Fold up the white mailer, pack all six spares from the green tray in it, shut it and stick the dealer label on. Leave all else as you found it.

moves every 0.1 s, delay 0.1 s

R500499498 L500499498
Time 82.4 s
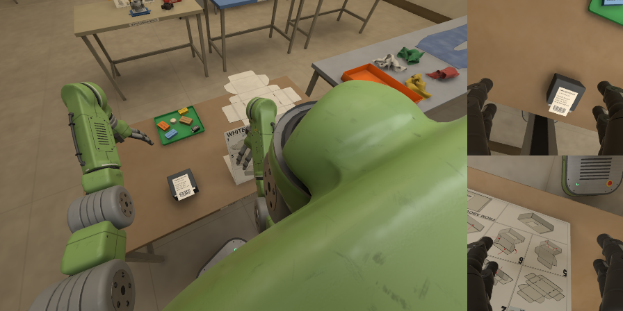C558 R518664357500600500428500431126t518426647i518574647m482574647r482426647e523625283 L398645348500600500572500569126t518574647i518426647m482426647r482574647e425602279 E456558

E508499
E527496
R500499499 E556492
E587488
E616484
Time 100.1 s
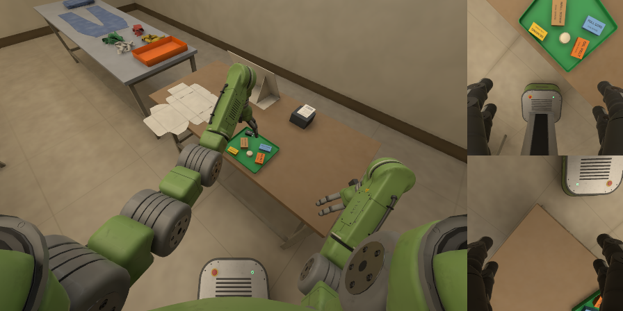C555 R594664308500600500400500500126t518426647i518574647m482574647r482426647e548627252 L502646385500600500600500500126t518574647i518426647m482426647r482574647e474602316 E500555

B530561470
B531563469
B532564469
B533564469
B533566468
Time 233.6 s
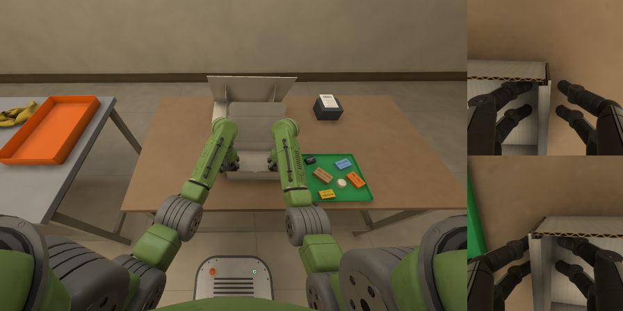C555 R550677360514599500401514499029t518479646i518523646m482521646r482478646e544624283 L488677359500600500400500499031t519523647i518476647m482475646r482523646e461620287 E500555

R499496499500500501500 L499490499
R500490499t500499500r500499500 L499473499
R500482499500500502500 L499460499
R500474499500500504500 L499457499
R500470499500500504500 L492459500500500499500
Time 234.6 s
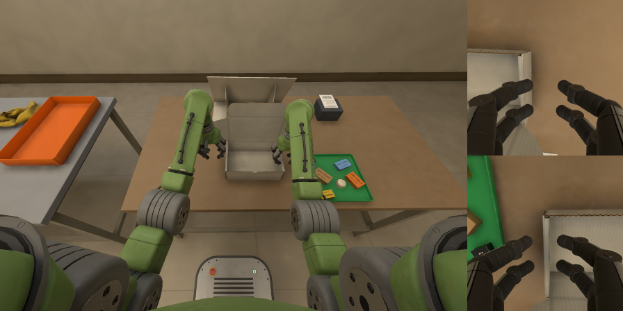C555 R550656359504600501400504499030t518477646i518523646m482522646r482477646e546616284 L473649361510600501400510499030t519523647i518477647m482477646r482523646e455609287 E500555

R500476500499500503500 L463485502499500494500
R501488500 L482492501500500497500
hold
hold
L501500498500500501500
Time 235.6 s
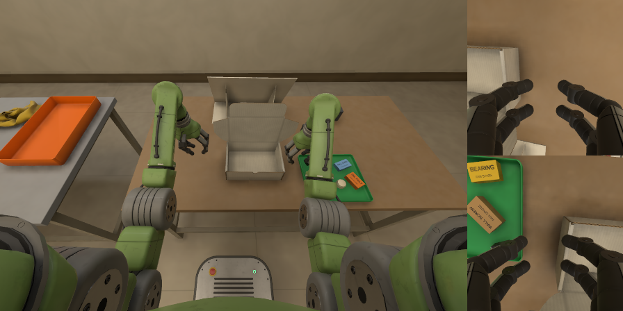C555 R564651355500600500401500486043t518470646i518529646m482529646r482471646e551615284 L460644362517598500402517499030t519523647i518477647m482477646r482523646e448606288 E500555

R550506484500487500500
R550507484500487500500
R550507484500486499500
R550509484500487499500
R549511484500490499500
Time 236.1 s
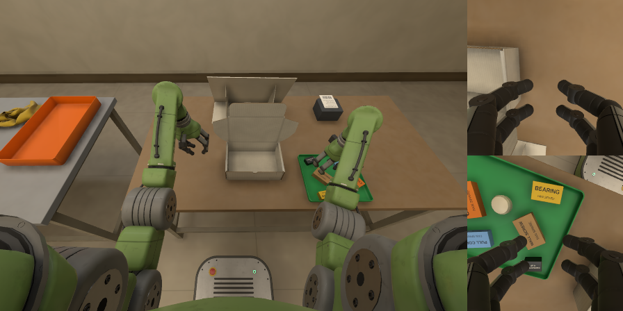C555 R592655347499600500408499461044t518470646i518530646m482529646r482470646e560618281 L460644362517598500402517499030t519523647i518477647m482477646r482523646e448606288 E500555

R548514484500492499500
R548516485501493499500
R537512488501495499500
R517505494
R502500498500499498500
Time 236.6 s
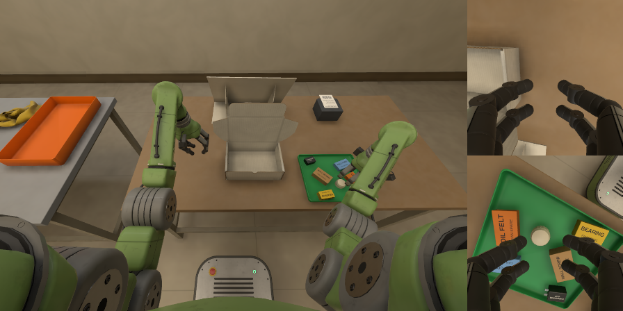C555 R615662340499600500414499450044t518470646i518530646m482529646r482470646e571624282 L460644362517598500402517499030t519523647i518477647m482477646r482523646e447606288 E500555

R498498499
hold
R499508501t500501500i500498500m500498500r500502500
R501523503t500506499i500492498m500492498r500509498e500508500
R502531503t500501500i500498500m500498500r500502500
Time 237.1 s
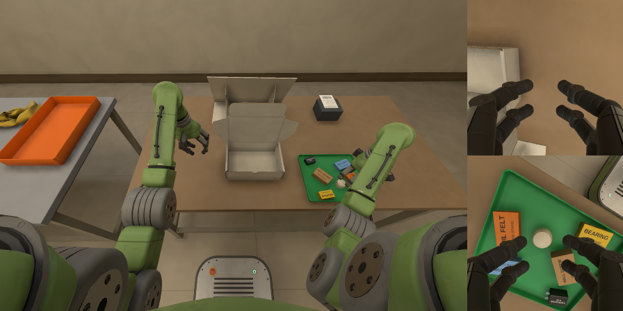C555 R615665341500600500414500449043t518470646i518529646m482529646r482471646e571625282 L460644362517598500402517499030t519523647i518477647m482477646r482523646e448606288 E500555

R502529502t500506499i500491498m500491498r500509498
R500526501t500498501i500503501m500503501r500497501
R499522500
R499515500501499500500
R499506499t500499500
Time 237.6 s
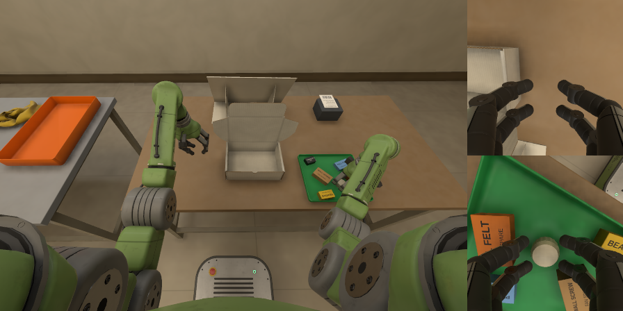C555 R616680342500600500414500449038t518472647i518527646m482526646r482474646e570630281 L460644362517598500402517499030t519523647i518477647m482477646r482523646e448605288 E500555

hold
hold
Rt500505500i500496500m500495500r500505500
hold
Rt500505500i500496500
Rt500505500i500496500m500495500r500505500
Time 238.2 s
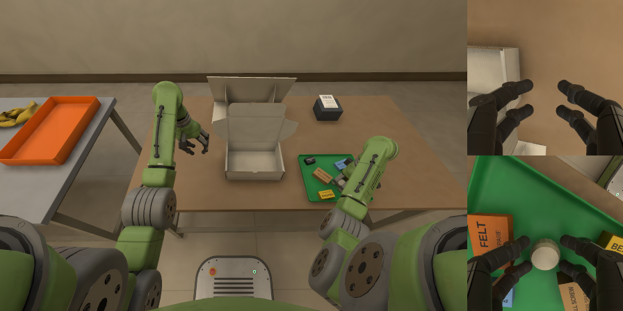C555 R616681342500600500414500448034t518475647i518526646m482525646r482476646e570631281 L460644362517598500402517499030t519523647i518477647m482477646r482523646e448605288 E500555

Rt500505500i500496500m500496500r500504500
Rt500505500i500496500m500496500r500504500
Rt500505500i500496500m500495500r500505500
Rt500505500i500496500m500500501r500505500
Rt500499500i500496500r500501500
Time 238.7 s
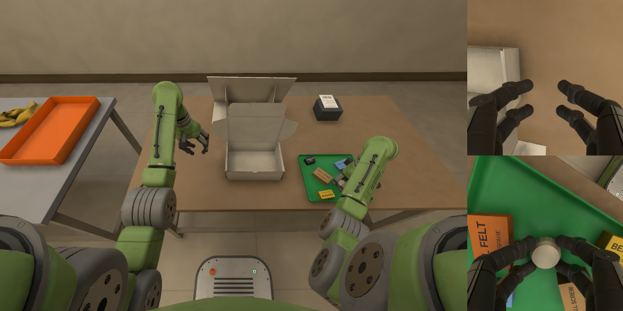C555 R616681342500600500414500448022t518482647i518521646m482520647r482481647e570631281 L460644362517598500402517499030t519523647i518477647m482477646r482523646e448605288 E500555

Rt500503499i500496499m500495498r500504499
Rt500508497i500489496m500485495r500511496
Rt500514494i500483493m500479491r500518492
Rt500514494i500482493m500480492r500519492
hold
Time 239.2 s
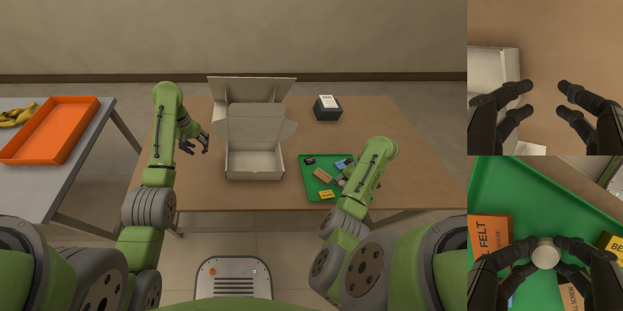C555 R616681342500600500414500448017t519484646i518517646m482517646r482484646e570631281 L460644362517598500402517499030t519523647i518477647m482477646r482523646e448605288 E500555

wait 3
R499499499
hold
hold
R499484499500501500500
R499468499
R499456500500502500500
R497450500500503500500
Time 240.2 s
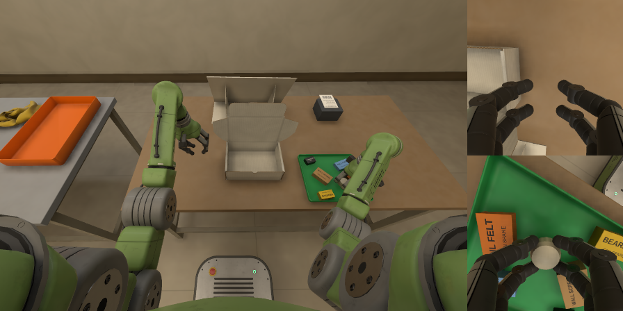C555 R616674342500600500414500449016t519485646i518517645m482517646r482484646e570629281 L460644362517598500402517499030t519523647i518477647m482477646r482523646e447605288 E500555

R489450501500504500500
R478456503499506500500
R463472505499507500500
R452487507500508501500
R446495507500508501500
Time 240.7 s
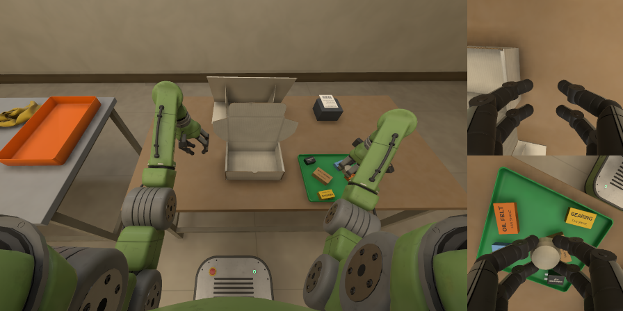C555 R609653343501600500410501456016t519485646i518517645m482517646r482484646e567617282 L460644362517599500402517499030t519523647i518477647m482477646r482523646e447605288 E500555

R446498508499508501500
R446500508499508501500
R447500508500507501500
R447500508500507501500
R446499508500508501500
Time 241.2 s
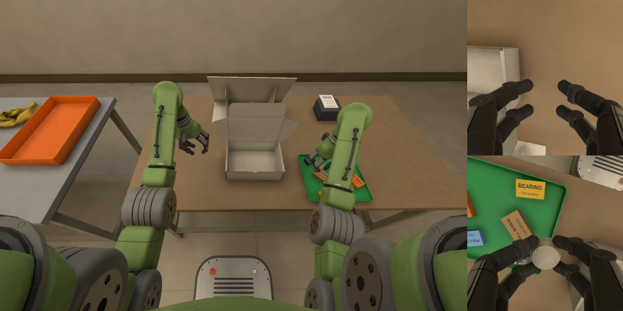C555 R578651348501600500404501471016t519485646i518517645m482517646r482484646e555614278 L460644362517598500402517499030t519523647i518477647m482477646r482523646e448605288 E500555

R446499508500508501500
R447499507500507501500
R447500507500507501500
R448501508500508501500
R448501508500507501500
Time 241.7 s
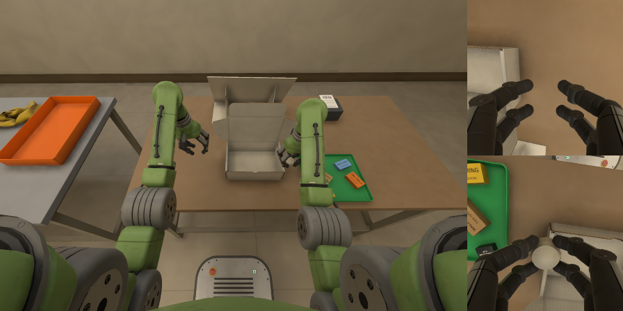C555 R550652352501600500401501485016t519485646i518517645m482517646r482484646e547611279 L460644362517598500402517499030t519523647i518477647m482477646r482523646e448605288 E500555

R449502508501505501500e484489508 Le500501501
R449503507501505501500
R449503507501505500500
R449505507500505500500
R452504507500504501500
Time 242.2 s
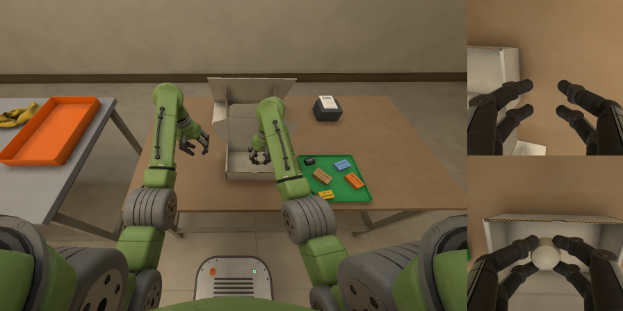C555 R522654357501600500400501496016t519485646i518517645m482517646r482484646e538607283 L460645362517598500402517499030t519523647i518477647m482477646r482523646e448607288 E500555

R470502504501503501500
R491500501501501501500t499512495i501483493m501482492r501517493
Ri501483493m501482492r501517493
Ri501483493m501482492r501517493
R501499499i501483493m501482493r501517493
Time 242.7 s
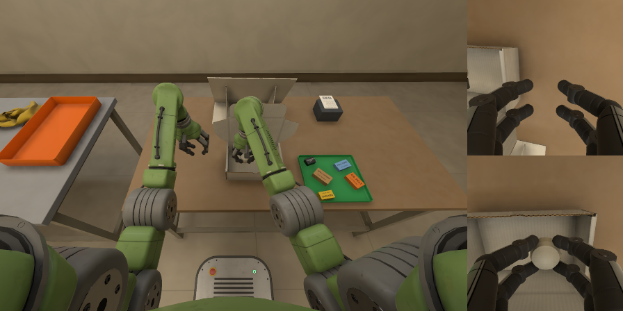C555 R509656359501600500400501501016t519485646i518517645m482517646r482484646e533606287 L461645362517598500402517499030t519523647i518477647m482477646r482523646e448607288 E500555

Ri501484493m501482493r501517493
Ri501484493m501482493r501517493
R501499500i501484493m501482493r501517493
Ri501484494m501482493r501517493
Ri501484494m501482493r501517493
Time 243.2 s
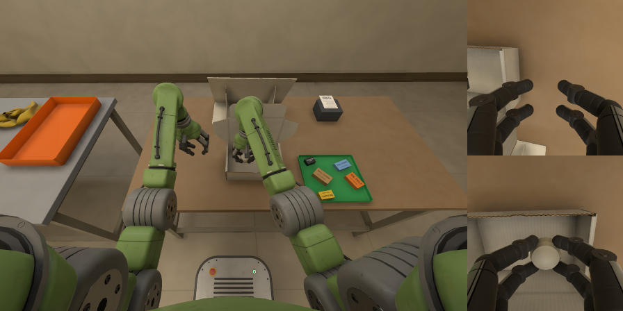C555 R509656359500600500400500500015t519485646i518517645m482517646r482484646e533606287 L461645362517598500402517499030t519523647i518477647m482477646r482523646e448607288 E500555

Ri501484494m501482493r501517493
Ri502484494m502482493r502517493
R501509499i502484494m502482493r502517493
R501524499i502484494m502482493r502517493
R500535499i502484493m502482493r502517493
R500537499i502484493m502482493r502517493
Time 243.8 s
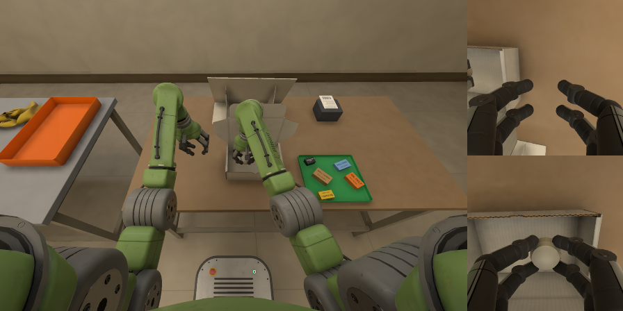C555 R509661359500600500400501500016t519485646i518517645m482517646r482484646e533609287 L461645362517598500402517499030t519523647i518477647m482477646r482523646e448607288 E500555

R501536498i502484493m502482493r502517493
R501533498i502484494m502482493r502517493
R500527499i502484494m502482493r502517493
R500519499i502484494m502482493r502517493
R500511499t499506498i501492497m501491497r501509497
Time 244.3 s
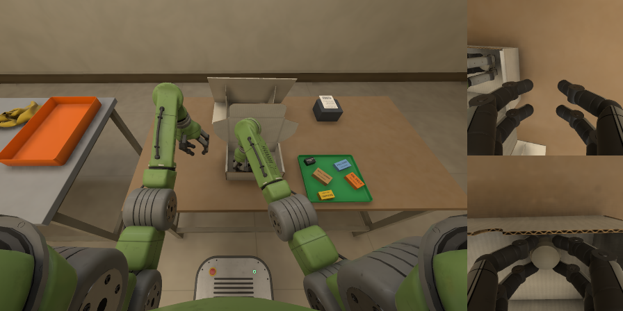C555 R509679359501600499400501500015t519485646i518517645m482517646r482484646e533616286 L460645362517598500402517499030t519523647i518477647m482477646r482523646e448607288 E500555

Rt500499500i500499500m500499500r500501500
R500500499i500501500m500501500r500499500
Rt500499500i500501500m500501500r500499500
Rt500499500i500502500m500502500r500498500
Rt500498500i500502500m500502500r500498500
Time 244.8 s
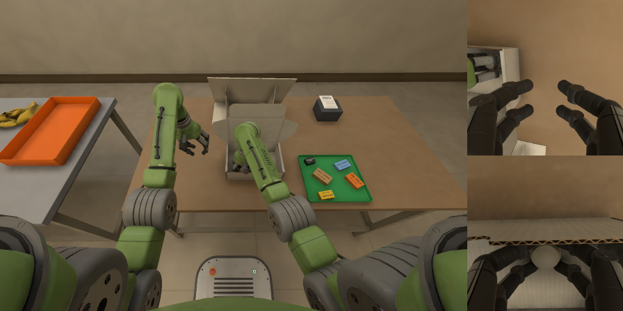C555 R509682359500600500400500500020t519483646i518519646m482519646r482482646e533618286 L460645362517598500402517499030t519523647i518477647m482477646r482523646e448607288 E500555

Rt500491500i500508500m500508500r500492500
Rt499489500i500510500m500509500r500491500
Rt499493500i500507500m500506500r500494500
Ri500502500m500502500
hold
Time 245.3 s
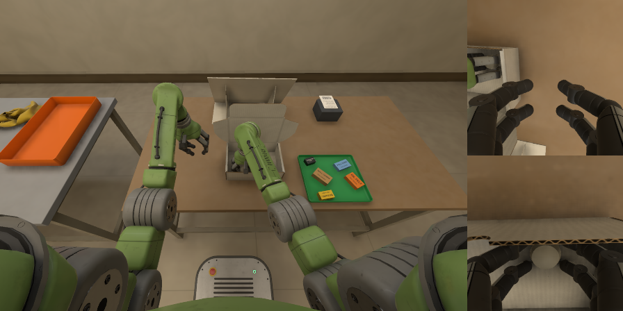C555 R509682359500600500400500500039t518473646i518528646m482527646r482474646e533618286 L460645362517598500402517499030t519523647i518477647m482477646r482523646e448607288 E500555

hold
R501480499
R500460499
R500452499i500499501
R502454499500501500500t500497500i500503501m500503500r500496500
R510461500500504500500t500496500i500504500m500504500r500495500
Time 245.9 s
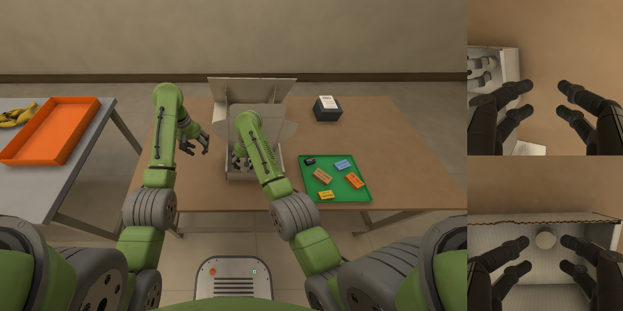C555 R509667359500600501400500501038t518473646i518527646m482527646r482474646e533613286 L460645362517598500402517499030t519523647i518477647m482477646r482523646e448607288 E500555

R518470501499508500500i500504500
R526483502499513500500r500498500
R533492504499516500500
R536498503500517500500
R536499503500518500500
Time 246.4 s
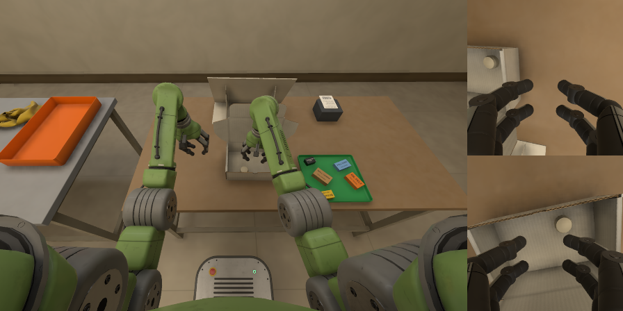C555 R520656361500600500402500519045t518469646i518531647m482531646r482469646e537606286 L461645362518598500402518499030t519523647i518477647m482477646r482523646e448607288 E500555

R536499502500518499500
R536499503500518499500
R535500503500518499500
R535499504500517500500
R536499503500517500500
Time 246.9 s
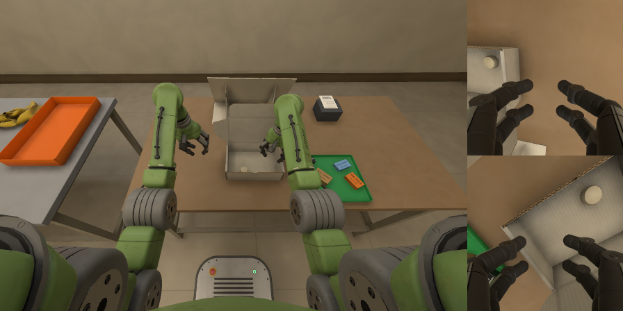C555 R541656363500600500415500553046t518469646i518531647m482531646r482469646e543605287 L460645362517598500402517499030t519523647i518477647m482477646r482523646e448607288 E500555

R536499503500518499500
R536500503501518499500
R535500503501517500500
R537502503500517500500
R539504503500517499500
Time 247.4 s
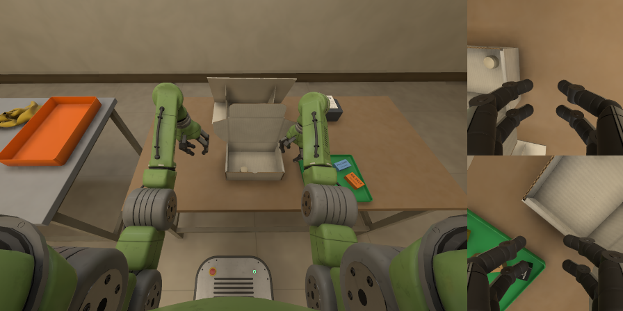C555 R560656366499600500437500578046t518469646i518531647m482531646r482469646e550603289 L460645362517598500402517499030t519523647i518477647m482477646r482523646e448607288 E500555

R543508504500516499500e517504510
R547511504501515500500
R549512504501514499500
R546511504501513499500
R528507502501508499500
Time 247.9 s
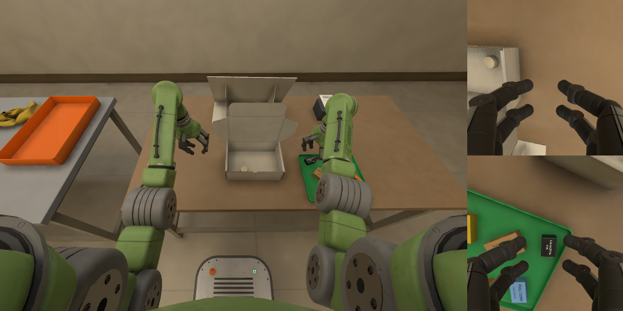C555 R585661368500600500462500593046t518469646i518531647m482531646r482469646e560602294 L460644362517598500402517499030t519523647i518477647m482477646r482523646e448606288 E500555

R509502500
hold
hold
hold
hold
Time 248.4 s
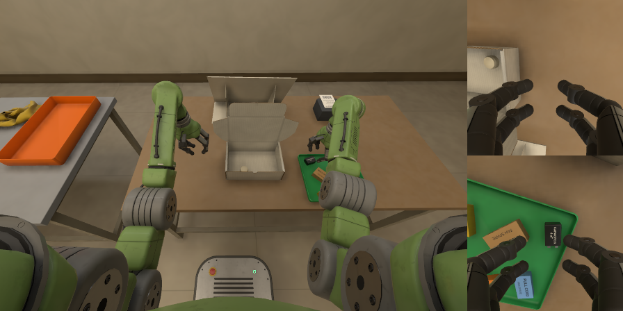C555 R590662369501600500467500594046t518469646i518531647m482531646r482469646e563603296 L460644362517598500402517499030t519523647i518477647m482477646r482523646e448606288 E500555

hold
R499500499
hold
hold
hold
R497512503
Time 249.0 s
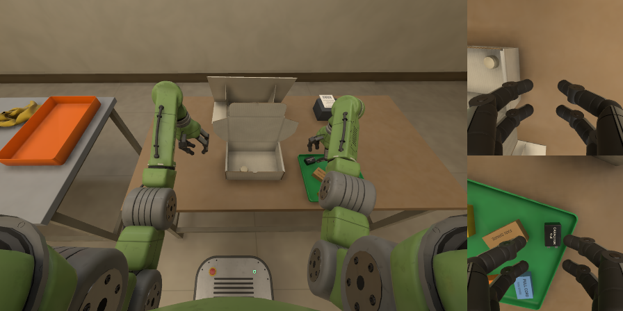C555 R590662369501600500467500594046t518469646i518531647m482531646r482469646e563603296 L460644362517598500402517499030t519523647i518477647m482477646r482523646e448606288 E500555

R496525507
R497526506
R499521503500500500500
R499518501
R499516498
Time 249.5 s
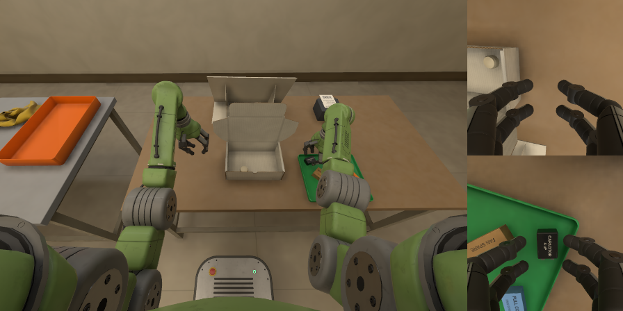C555 R589674371500600499467501594046t518469646i518531647m482531646r482469646e563606298 L460644362517598500402517499030t519523647i518477647m482477646r482523646e448606288 E500555

R500508496
R502502494
R502499492
R501500492
R501502495
